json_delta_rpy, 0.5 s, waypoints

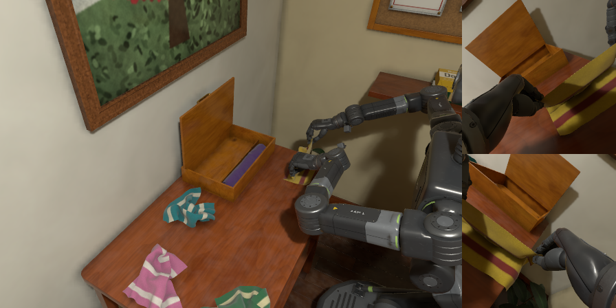R 503 -384 66, 28 14 -95, 93 18 30, 0, tips 15 42 125, 20 53 126, 4 47 126, -12 47 122, -28 49 109. L 492 -160 65, 29 -12 -95, -95 11 -30, 0, tips 13 -47 123, 24 -50 126, 4 -49 125, -12 -47 122, -28 -49 109. Camera 237 894 982, 37 -69 -62, -88 -47 0

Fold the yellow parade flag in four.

{"right": {"position": {"x": -19.4, "y": 0.2, "z": -39.4}, "rotation": {"roll": 1.4, "pitch": -5.7, "yaw": -0.1}, "thumb": {"thumb_x": 1.9, "thumb_y": 22.8, "thumb_z": -9.8}, "index": {"index_x": -0.6, "index_y": -14.7, "index_z": -6.0}, "middle": {"middle_x": 0.5, "middle_y": -6.7, "middle_z": -3.5}, "little": {"little_x": 0.1, "little_y": 0.0, "little_z": 0.0}}, "left": {"position": {"x": -18.8, "y": -1.0, "z": -38.9}, "rotation": {"roll": -0.9, "pitch": -6.2, "yaw": 0.0}, "thumb": {"thumb_x": 4.2, "thumb_y": -18.4, "thumb_z": -8.8}, "index": {"index_x": -4.0, "index_y": 13.7, "index_z": -5.5}, "middle": {"middle_x": 1.0, "middle_y": 5.9, "middle_z": -2.7}, "little": {"little_x": 0.1, "little_y": 0.0, "little_z": 0.0}}}
